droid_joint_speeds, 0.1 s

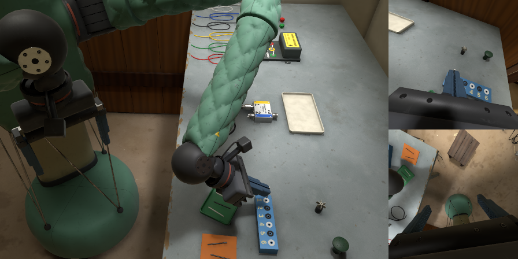R joints 111 34 -86 112 -68 98 -100, 640 -39 282, 0 0 -100, 0 -100 0, 110. L joints 116 37 -129 111 62 -98 133, 803 306 70, 38 71 -60, 88 -47 0, 2. Torso joints 495. Camera 1074 -87 713, -58 41 -70, 58 81 0

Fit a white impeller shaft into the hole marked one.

[0.00, 0.00, 0.00, 0.00, 0.00, 0.00, 0.00, 0.00, -0.04, 0.00, -0.01, -0.01, -0.03, 0.01, 0.02, 0.97, 0.000]
